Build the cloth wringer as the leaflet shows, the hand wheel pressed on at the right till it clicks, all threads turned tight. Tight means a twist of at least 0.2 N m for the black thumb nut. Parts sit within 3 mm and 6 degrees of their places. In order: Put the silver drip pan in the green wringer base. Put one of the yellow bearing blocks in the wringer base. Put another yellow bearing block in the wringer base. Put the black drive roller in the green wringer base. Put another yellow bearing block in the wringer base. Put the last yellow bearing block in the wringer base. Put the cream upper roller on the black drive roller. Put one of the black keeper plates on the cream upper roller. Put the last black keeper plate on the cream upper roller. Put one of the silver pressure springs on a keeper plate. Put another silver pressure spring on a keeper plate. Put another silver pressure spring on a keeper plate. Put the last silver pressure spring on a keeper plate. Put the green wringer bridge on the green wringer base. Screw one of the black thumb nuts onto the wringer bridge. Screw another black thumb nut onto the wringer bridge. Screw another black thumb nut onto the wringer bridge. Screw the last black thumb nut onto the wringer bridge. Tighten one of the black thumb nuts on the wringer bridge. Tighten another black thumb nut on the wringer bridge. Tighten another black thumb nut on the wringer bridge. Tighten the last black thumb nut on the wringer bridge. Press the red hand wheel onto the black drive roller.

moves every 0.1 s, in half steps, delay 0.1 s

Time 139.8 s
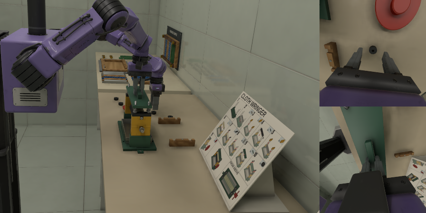C519 R485606591500600500598500519015e463520516 L504645664500600500481500598059e430551674

R498500500
R500500500500500500500
hold
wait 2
R500504500500500500512
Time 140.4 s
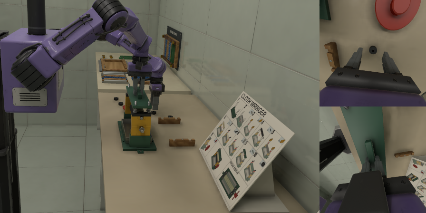C519 R485606591500600500598500519015e463520516 L504644664500600500481500598059e430551674

hold
hold
hold
hold
hold
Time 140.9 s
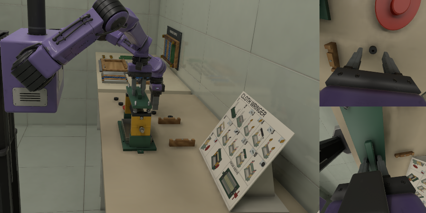C519 R485607591500600500598500519027e463521516 L504645664500600500481500598059e430551674

R500478498e500496492 L484492508500494500500
R502456491500500500503e496488483 L464482520500488500500
R509438471e492478463 L431470538500478500500
R515434445500500500504e489472443 L404464553500470502500
R525446411e493474417 L384470565500464502500
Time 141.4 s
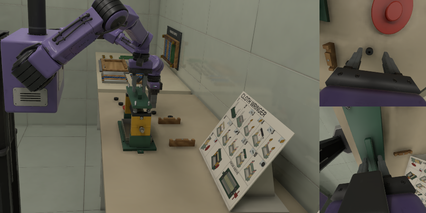C519 R486601589500600500598500519030e462519513 L499642667501600500476500597059e425549677

R535460386500500500503e495480398 L375482567500460502500
R541472372e493488386 L373498568500458502500
R544476365498500500504e489494385 L374512565500458502500e354560544
R541476363e485500386 L383524561499462502500
